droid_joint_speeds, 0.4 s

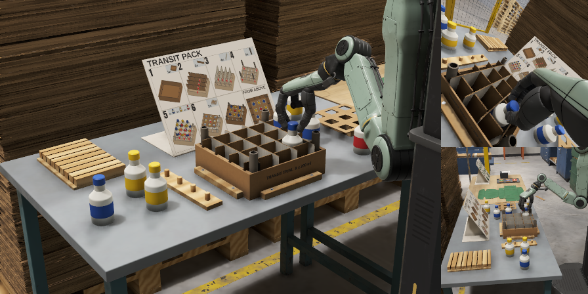R joints 23 -9 131 31 -89 -38, 469 -30 144, 10 6 -99, 91 40 12, 20, tips 20 35 148, 31 74 150, 8 74 149, -13 52 67. Torso joints 702. Base. Camera -815 994 780, 78 -48 -39, -53 -85 -2

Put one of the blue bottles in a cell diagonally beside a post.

[0.00, -0.06, -0.12, 0.00, 0.16, -0.09, 0.95, 0.000, 0.000, 0.000, 0.000, 0.000, 0.000, 0.000, 0.000, 0.000, 0.000, 0.000, 0.000, 0.000, 0.000, 0.000, 0.000]
